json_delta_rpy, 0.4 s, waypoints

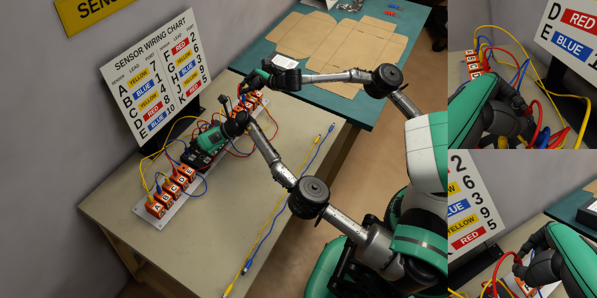R 768 -94 1048, 58 41 -70, 57 -82 0, 2, tips 16 35 124, 17 59 125, 7 45 63, -10 43 56, -22 42 51. L 830 123 925, 67 -7 -74, -17 -98 -6, 1, tips 17 -34 125, 17 -56 126, 7 -45 63, -10 -43 56, -22 -42 51. Base. Camera 346 692 1805, 33 -53 -78, -84 -55 2

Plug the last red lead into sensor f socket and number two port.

{"right": {"position": {"x": 1.1, "y": 0.4, "z": -0.3}, "grip": 0.00, "thumb": {"thumb_x": 2.2, "thumb_y": 10.7, "thumb_z": -3.1}, "index": {"index_x": 1.2, "index_y": -9.4, "index_z": -3.2}, "middle": {"middle_x": 0.0, "middle_y": 0.0, "middle_z": 0.1}, "ring": {"ring_x": -0.1, "ring_y": 0.3, "ring_z": -0.1}, "little": {"little_x": 0.4, "little_y": 0.0, "little_z": -0.1}}, "left": {"position": {"x": -1.8, "y": 0.2, "z": -6.7}, "rotation": {"roll": 0.1, "pitch": 0.1, "yaw": -0.1}, "grip": 0.00, "thumb": {"thumb_x": 1.1, "thumb_y": -33.2, "thumb_z": -15.0}, "index": {"index_x": 5.7, "index_y": 32.0, "index_z": -17.0}, "ring": {"ring_x": -0.5, "ring_y": 0.5, "ring_z": 0.7}, "little": {"little_x": 0.4, "little_y": 0.0, "little_z": -0.1}}}
